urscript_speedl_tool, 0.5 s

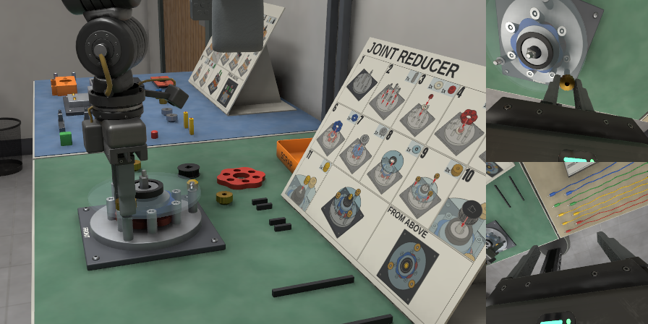R -12 28 308, 0 100 0, 16 0 -99, 110. L -157 319 725, 0 100 0, 37 0 -93, 27. Base. Camera 398, 0 34 94, 100 -1 0

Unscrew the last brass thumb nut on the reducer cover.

speedl(in_tool([0.000, 0.000, 0.000, 0.00, 0.00, 0.00]), a=5) # right
rq_move(0) # right
speedl(in_tool([0.000, 0.000, 0.000, 0.01, 0.00, -1.44]), a=5) # left
rq_move(254) # left
set_base([0.000, 0.000, 0.000])
